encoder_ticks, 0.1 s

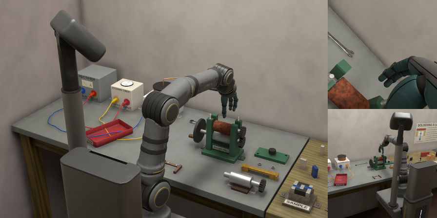R joints 13 5 3 90 7 48 -13, 529 -50 191, -1 0 -100, 100 0 -1, 55, tips 12 6 105, 18 73 106, 4 73 105. Torso joints 456. Base. Camera -874 -621 961, 76 46 -45, 51 -86 -1
2193,2107,2084,3075,2130,2599,1904,55,12,6,105,18,73,106,4,73,105,456,0,0,2048

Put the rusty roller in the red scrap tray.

2187,2118,2089,3167,2136,2496,1898,55,12,5,105,18,73,106,4,73,105,456,0,0,2048
